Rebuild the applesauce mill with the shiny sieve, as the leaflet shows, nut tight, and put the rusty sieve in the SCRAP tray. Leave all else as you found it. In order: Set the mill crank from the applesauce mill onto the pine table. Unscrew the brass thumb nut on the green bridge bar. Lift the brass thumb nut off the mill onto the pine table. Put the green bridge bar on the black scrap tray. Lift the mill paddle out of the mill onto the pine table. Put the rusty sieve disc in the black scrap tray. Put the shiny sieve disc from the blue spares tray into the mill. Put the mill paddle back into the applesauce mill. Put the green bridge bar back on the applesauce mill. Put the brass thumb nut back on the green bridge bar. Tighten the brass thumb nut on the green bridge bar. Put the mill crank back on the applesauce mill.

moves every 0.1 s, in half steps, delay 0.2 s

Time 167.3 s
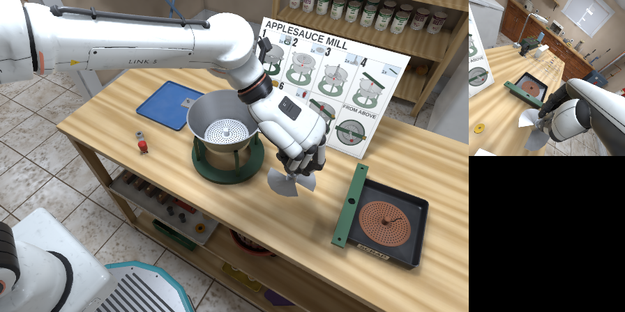C553 R526631345505600497585494448003t522553676i534576678m509579678r486559581l469559573e407542307

R449424557
R441442568500496502500
R431464576500496502500
R427482580500496502500
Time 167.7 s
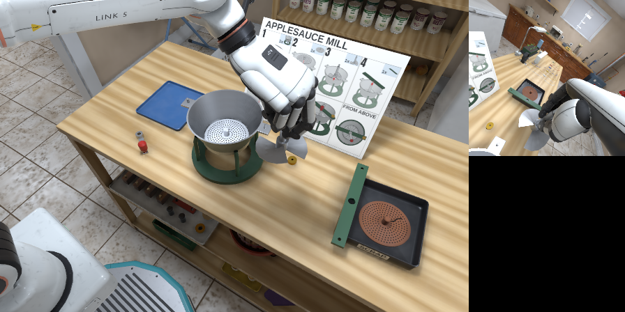C553 R517612355505600497586494449003t522553676i533576678m509579678r486560580l469559572e401541306

R426500582500496502500
R426514582500494502500
R431524576
R434530571502496502500
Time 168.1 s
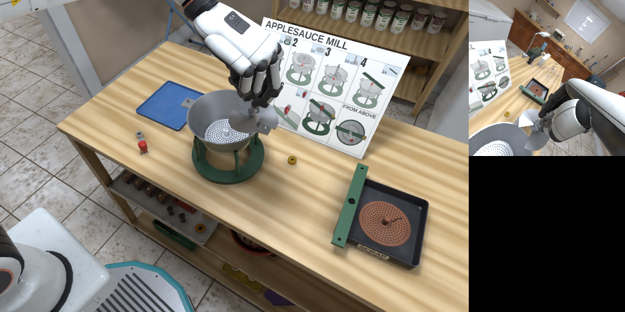C553 R502608372505600497587494451003t522553676i533576678m509579678r486560580l469559572e398540309

R449528555
R466520537
R483510518502498502500
hold
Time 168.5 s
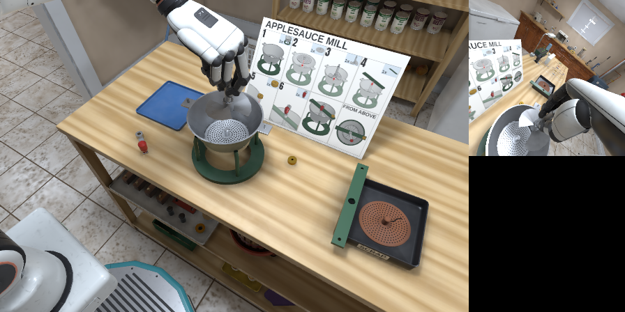C553 R489614387505600497588494454003t522553676i533576678m509579678r486560580l469559572e396541314

hold
hold
hold
hold
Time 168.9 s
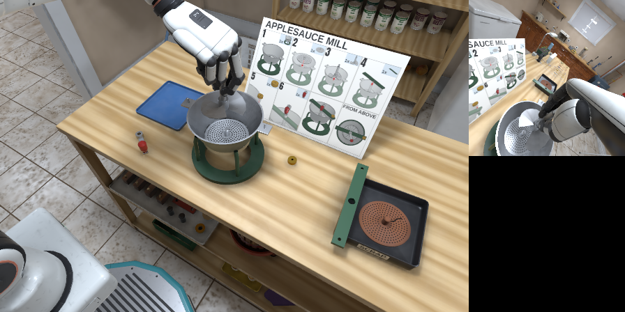C553 R487615389504600497589495454003t522553676i533576678m509579678r486560580l469559572e397542315

hold
R500496498
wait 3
R498512498500492498500
R498530498499484496500
R496556497499482496500
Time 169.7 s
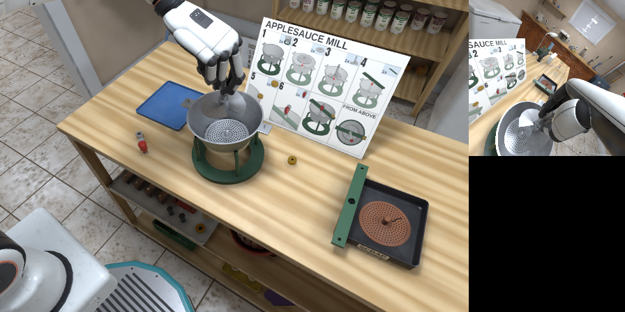C553 R487615389504600497589495455003t522553676i533576678m509579678r486560580l469559572e397542315

R498572498498486498500
R498570498
R498552498
R498526498
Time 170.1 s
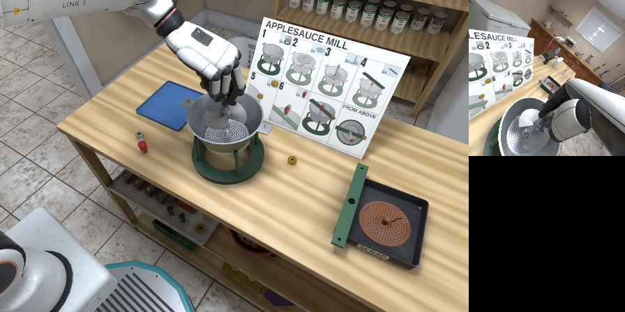C553 R487627389507600497593492465003t522553676i533576678m509579678r486560580l469559572e396541314

hold
hold
hold
Rt500521493r499501499
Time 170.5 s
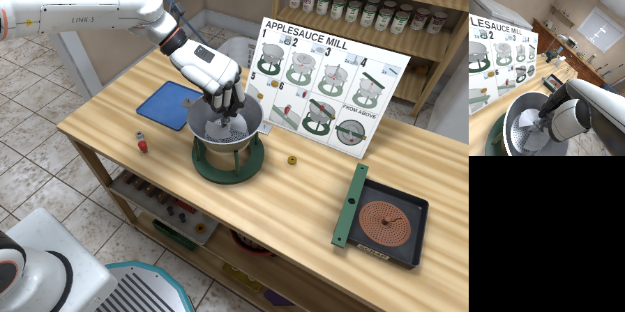C553 R487634389507600497594492466003t522553676i533576678m509579678r486560580l469559572e397542315

R498500498
R498504498
R498506498
R498508498
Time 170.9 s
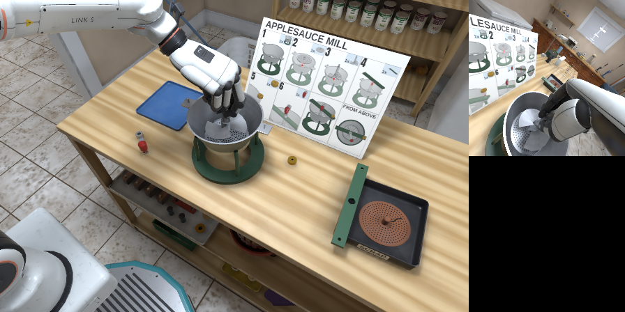C553 R487635389507600497594492465003t522553676i533576678m509579678r485561579l469559572e397542315

R498508498
R500508498
R500506498
R500508498
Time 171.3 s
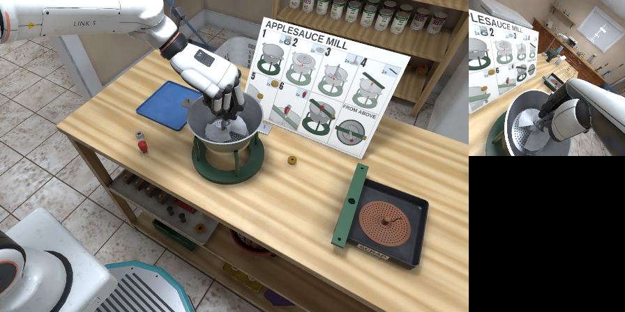C553 R487637389507600497594492466003t522553676i533576678m509579678r485561579l469559572e397542316

R498508498
R498508498
R498508498
R498508498
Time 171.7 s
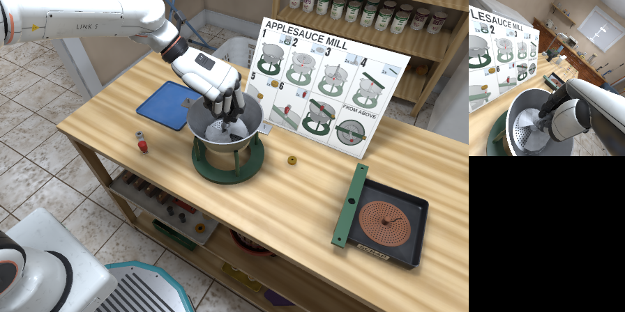C553 R487639389507600497594492465003t522553676i533576678m509579678r485561579l469559572e397542316

R498508498
R501508496
R501504496
hold
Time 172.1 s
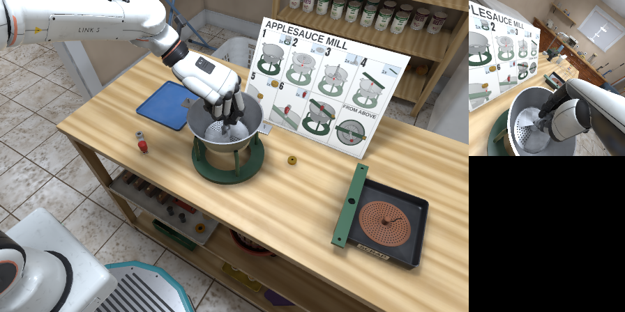C553 R487642389507600497594492466003t522553676i533576678m509579678r485561579l469559572e398542317

R498498498
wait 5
Rt500510497i499495498m500493497
R500496498t500501500i500499500m500499500
R500494498t500499500i500501500m500501500
R498490498t500499500i499502500m500502500
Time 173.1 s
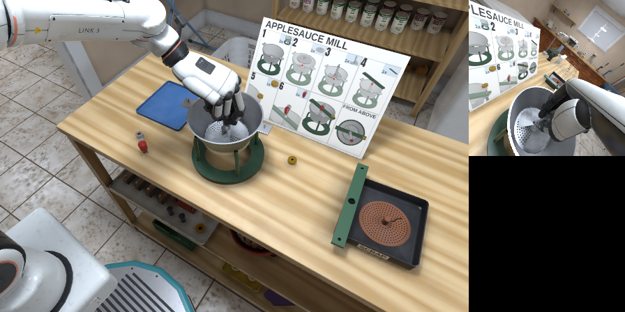C553 R487642389507600497594492466004t522553677i534576678m509579678r485561579l469559572e398542317

R498472498t500498499i499502499m500502499
R498450498t500498499i500502499m500502499
R500430498t500492500i500511500m500508500r500498505l501498505
R500418498t500487500i501518500m500514500
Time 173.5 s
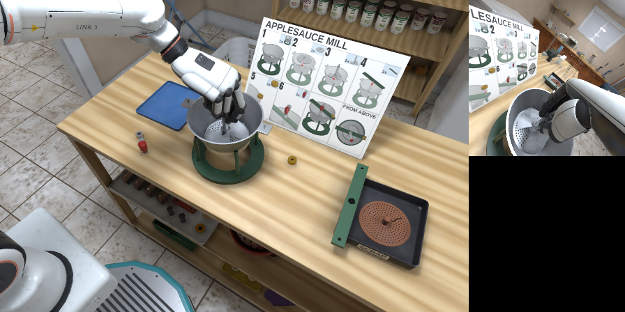C553 R487639389507600497594492466009t522550677i533579678m509582678r485561579l469559572e397542316

R505420495t500484500i500519500m500516500r500498509l501498508
R512428488t500490500i500511500m500510500l501499506
R535450473r500500503l500500504
R559474459500502500500r500500503l500500502
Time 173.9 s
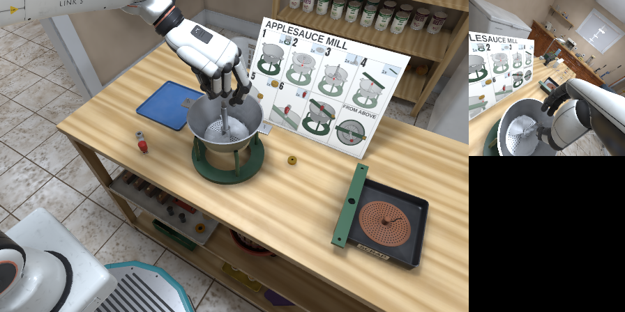C553 R488621389507600497594492466042t521535676i534598677m509598678r485558587l469557579e395541312

R577498449502504500500r500500503l500500502
R584514444502506500500l501500502
R584526444r500500502l501500502
R582532444500504498500r500499502l501499501
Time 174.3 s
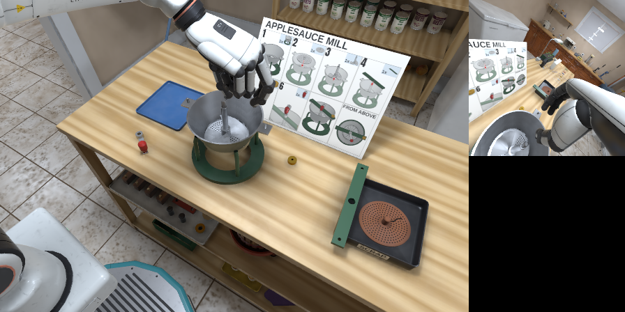C553 R501617380506600497593493464046t521532676i533600678m509600678r486558591l469556583e397541311

R580538444500506498500l501499501
R579540446
R577542447500504498500
R577544445500506498500
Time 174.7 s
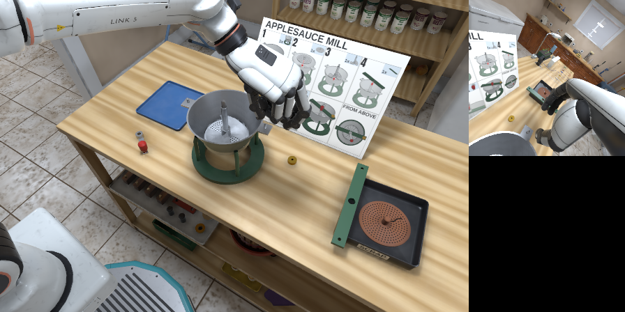C553 R519625368505600497592494461046t521533676i533600678m509600678r486557593l470555585e405543312

R577548447
R575548449500504498500
R573550449500504498500
R573552449501504496500
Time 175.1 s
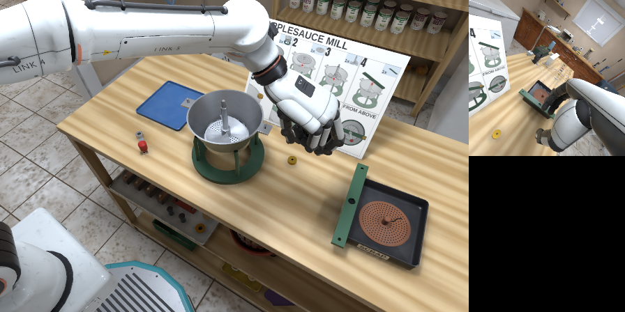C553 R536635357504600497591495458046t521533676i533600678m509600678r486557594l470555585e415547314

R575556449501504496500
R570556452500504498500
R566556456500504498500
R561554459501504496500
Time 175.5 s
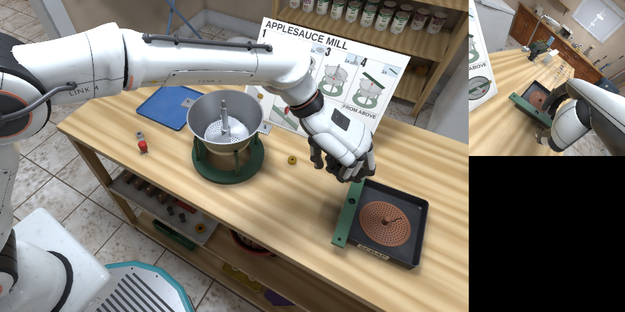C553 R553646346504600497589495455046t521533676i533600678m509600678r486557594l470555585e427554315

R543548468
R525536482501502496500
R511518492
R502504498
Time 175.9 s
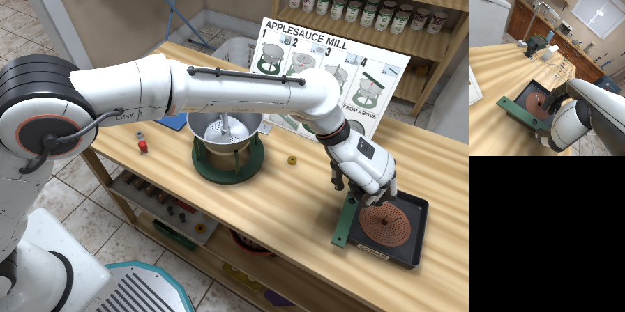C553 R564658338504600498588496453046t521533676i533600678m509600678r486557594l470555585e438562315

hold
hold
R498498502500500500500
hold
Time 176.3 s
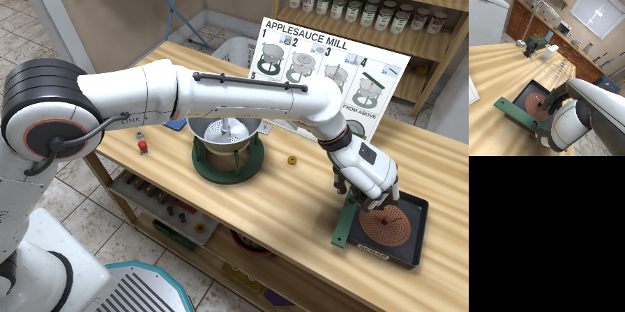C553 R566659338505600498588495453046t521533676i533600678m509600678r486557594l470555585e440563315

hold
hold
hold
R496498499
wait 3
R499522506
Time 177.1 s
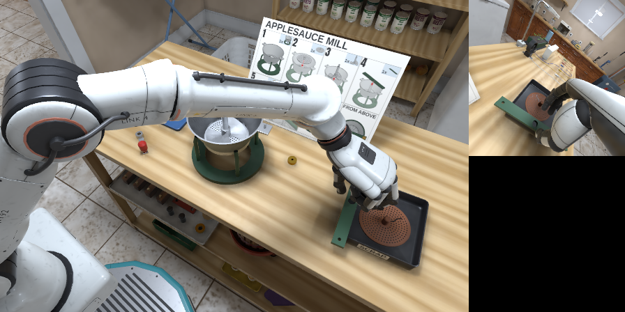C553 R565659338505600498588495453046t521533676i533600678m509600678r486557594l470555585e440563315

R502544510
R503554509
R499544504
R496524499
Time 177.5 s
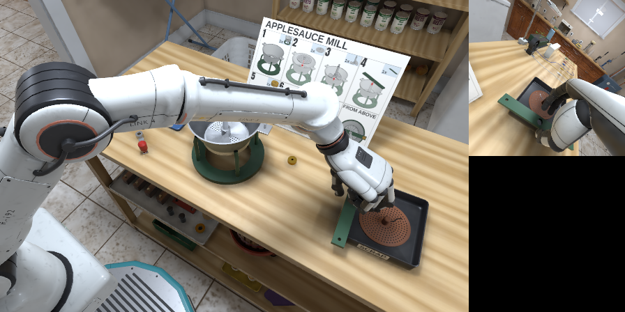C553 R566666339504600497588495453046t521533676i533600678m509600678r486557594l470555585e441565316

R498508500
hold
hold
Rt500503500i500499500m500497500
Rt500508500i500493500m500491500
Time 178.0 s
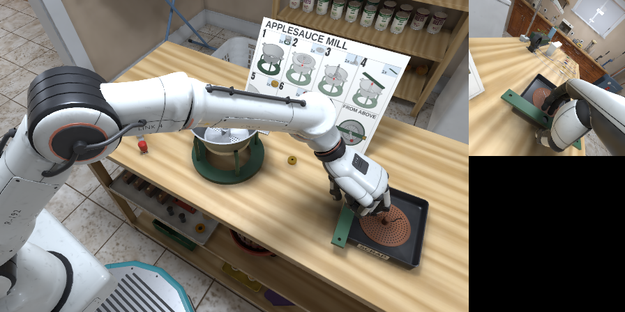C553 R566671340505600498588495453046t521533676i533600678m509600678r486557594l470555585e443568317

Rt500512500i500489500m500488500
Rt500510500i500489500m500495500
Rt500503500i500496500m500499500
Rt500503499m500497499
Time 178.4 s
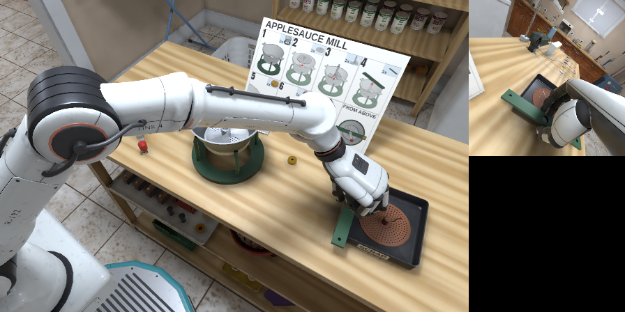C553 R566671340505600498588495453028t521542677i534592678m509591678r486557594l470555585e443568317

Rt501513496i499495498m500491497r500501497l500501497
Rt502523493i498489497m499487495r500500496l501500496
R498494500t502526491i498488496m499486494r500500496l501501496
R496472499i498487496m499486494r500500496l501501496
R494446501t502526492r500501496
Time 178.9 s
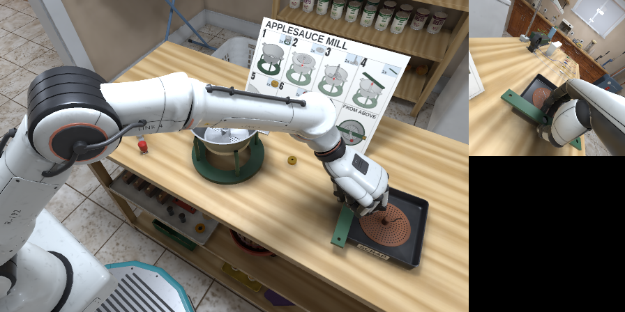C553 R566671340505600498588495453025t522544676i533590678m509589678r486557590l470556582e443568317

R484418510500492500500r500501496l500501497
R471406518500484500500r500501496l500501497
R453404527500474500500
R440412533500466500500r500501496l500501497
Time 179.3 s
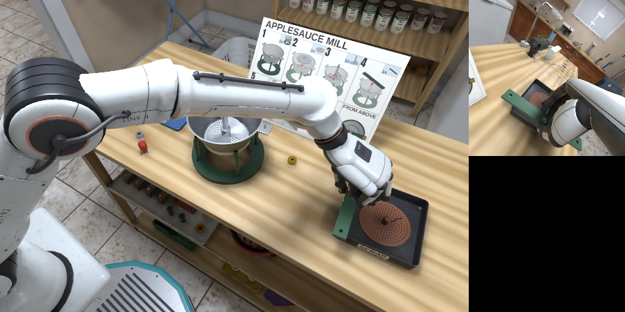C553 R564658341505600498590495457024t522544676i533590678m509589678r486558585l470557577e440563315

R431420540500462502500
R426428545500458502500r500501497l500501497
R422436548502454502500r499502498
R418440548502454502500
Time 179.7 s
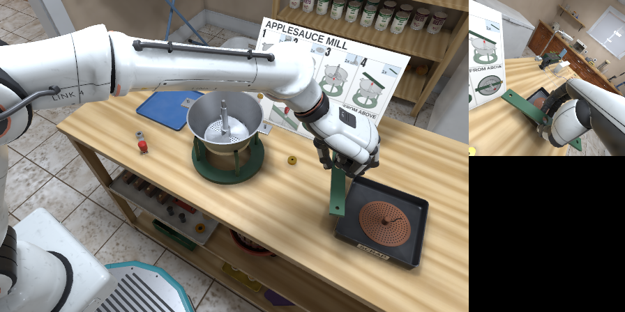C553 R551640349506600498598494481024t522544676i533590678m509589678r486559581l469559574e425551311

R415448550502454502500
R415452551502452502500
R411456553502448502500
R413460553502448502500
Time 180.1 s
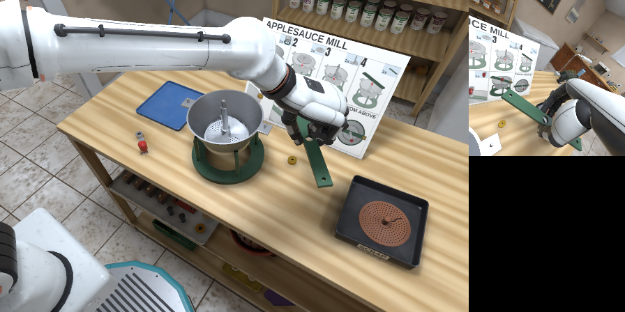C553 R533629360506600500598494516024t522544676i533589678m509589678r485560580l469559572e410543305

R410464555501448504500
R408468555501448504500
R408474556503448505500
R406480558503446505500
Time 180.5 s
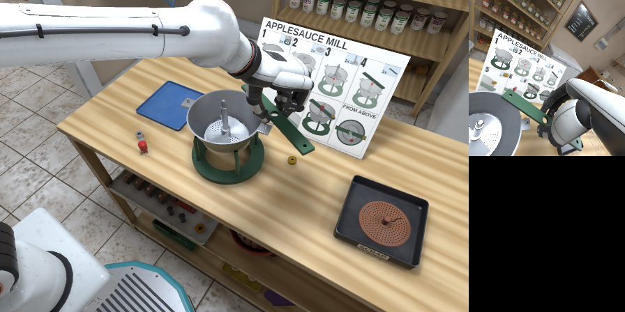C553 R514620372506600501585494552024t522544676i533590678m509589678r485560580l469559572e398539300

R412492555501448504500
R415504553501450504500
R440516537503464505500
R462524522503478505500
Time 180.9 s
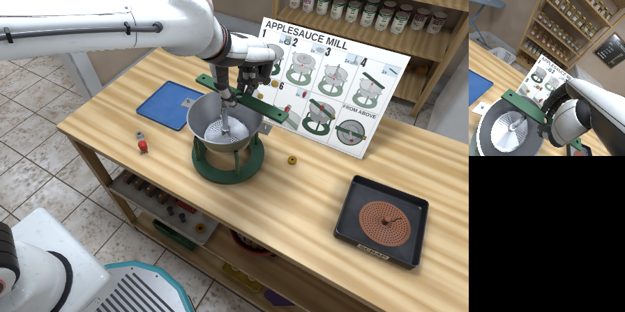C553 R495618384505600503558495581024t522544676i533589678m509589678r485560580l469559572e391538297

R482520509
R494506501502498502500
R500498498
hold
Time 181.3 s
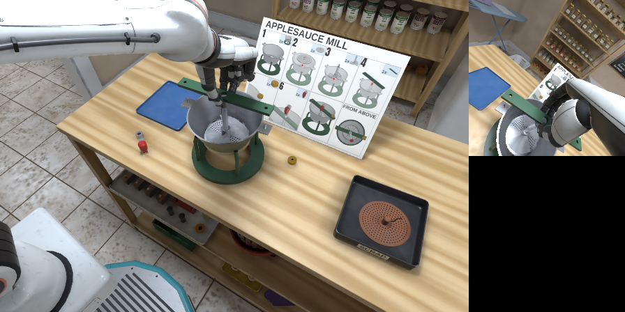C553 R487622389503600504546495589024t522544676i533590678m509589678r485560580l469559572e391538298

hold
hold
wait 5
R498512498502496500500
R498524498
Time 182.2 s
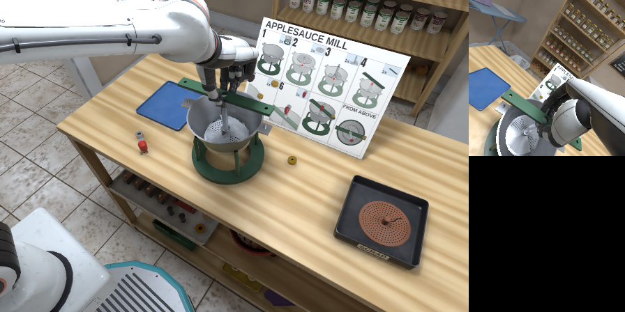C553 R488622389503600504546495588024t522544676i533589678m509589678r485560580l469559572e391538298

R499530496500498502500
R498522498
R500512498
Rt501525491m499487495r500501499
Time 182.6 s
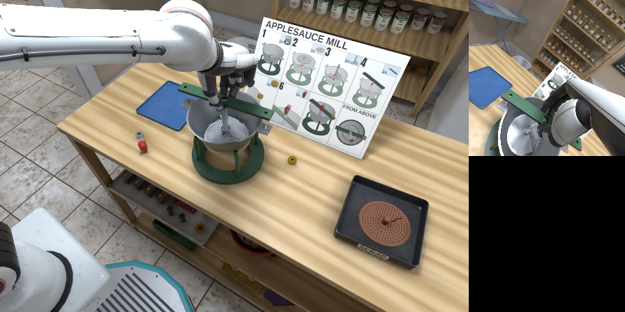C553 R488626389502600505545495589024t522544676i533589678m509589678r485560580l469559572e393538299

R498498498
hold
hold
hold
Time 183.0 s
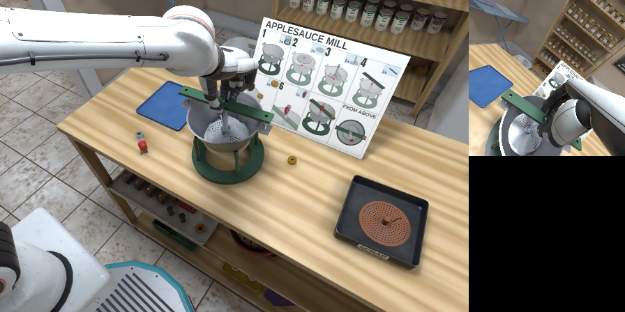C553 R488628389502600505545495589024t521544676i533589678m508589678r486561579l469559572e393538299

hold
R498500498500498500500
R496504499500496500500
R496506499
R498506498
R498506498
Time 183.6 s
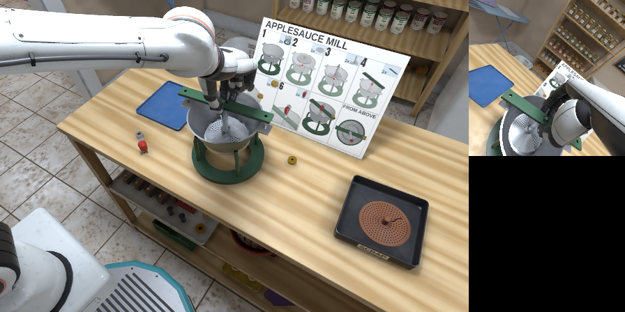C553 R487629389502600505543495590024t521544676i533589678m508589678r486561579l469559572e394538299

R500508498
R500508498
R500508498
R500506498
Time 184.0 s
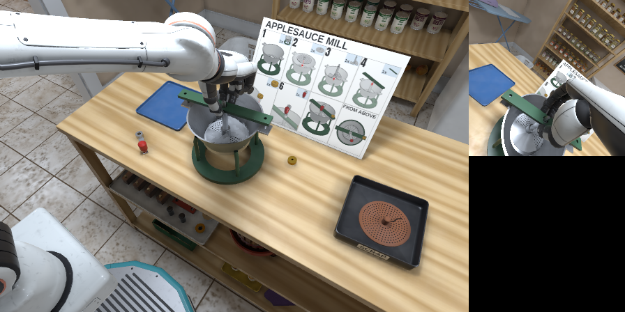C553 R487631389501600505543495590024t521544676i533589678m508589678r486561579l469559572e394538299

R500506498500498500500
R500502498500496500500
R498500500500496500500
hold
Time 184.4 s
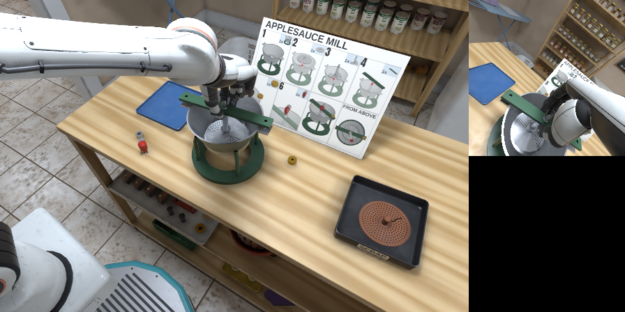C553 R487633389501600505542495590024t521544676i533589678m508589678r486561579l469559572e395538300

R498500498500502500500
R500500498500506500500
R500500498500508500500
hold
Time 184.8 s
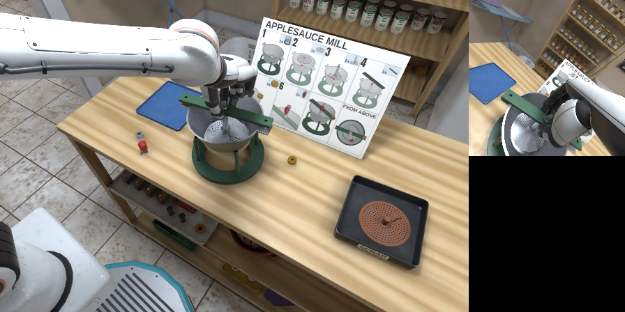C553 R487633389501600505542495591024t521544676i533589678m508589678r486561579l469559572e395539300

R498502498500500498500
R498504498500496498500
R498508498
R500512498500498502500
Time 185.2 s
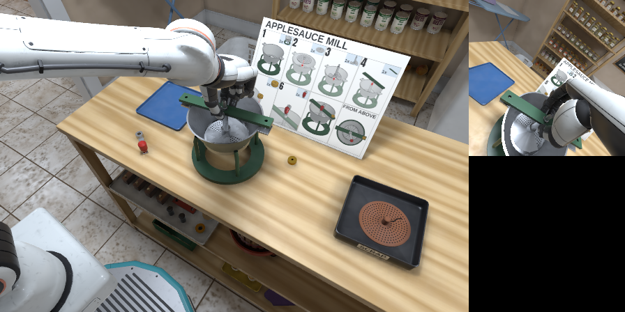C553 R487633389502600505544495590024t520544676i533589677m508589678r486561579l469559572e394538300

R498516498
R498498498500500500500
hold
hold
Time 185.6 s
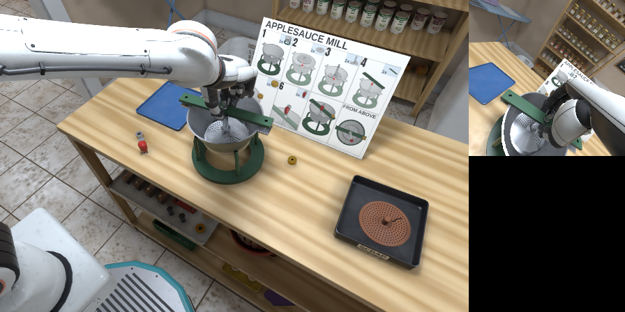C553 R487633389502600505543495590024t520544676i533589677m508589677r486561579l469559572e395538300

R500498500
hold
hold
R498492498
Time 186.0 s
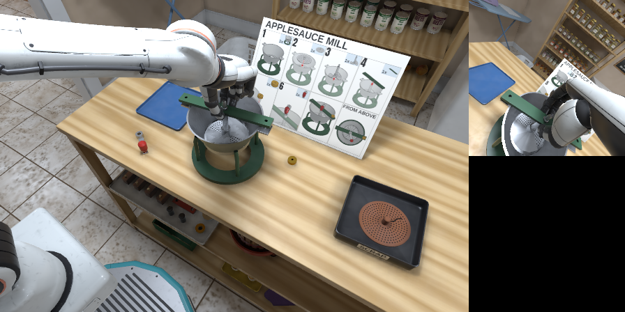C553 R487633389502600505543495590024t520544676i533589677m508589678r486561579l469559572e395538300

R500486498
hold
hold
R498496498
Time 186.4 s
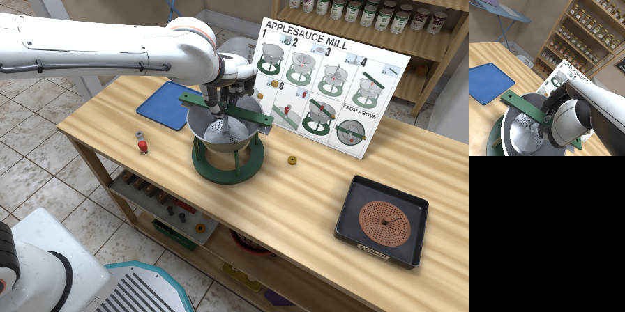C553 R488632389502600505543495590024t520544676i533589677m508589678r486561579l469559572e394538300

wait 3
R500498500500500502500
hold
R498498498498502502500
R498498498
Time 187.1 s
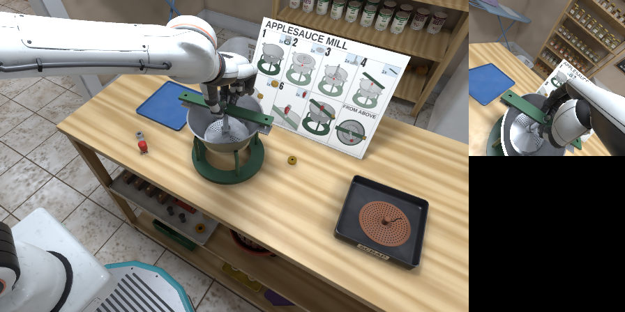C553 R487632389501600505543495590024t520544676i533589677m508589678r486561579l469559572e395538300

R498498500500502502500
R498498500500502502500t503525493m500486495
R500500498
R500502498498502500500
